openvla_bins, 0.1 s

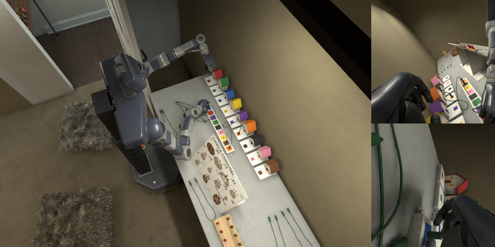R 171 -123 1813, 69 23 69, -3 -94 34, 11, tips 17 28 107, 18 66 107, 7 43 71, -10 40 63, -21 40 56. L 167 -350 1649, 21 80 56, -31 -49 81, 12, tips 18 -28 106, 18 -65 107, 7 -44 75, -10 -41 66, -21 -39 59. Base. Camera 1607, -3 -45 -89

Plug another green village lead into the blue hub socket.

119 125 120 128 128 128 35 128 128 128 128 128 128 128 128 128 128 128 128 128 128 128 128 128 128 128 128 128 32 128 128 128 128 128 128 128 128 128 128 128 128 128 128 128 128 128 128
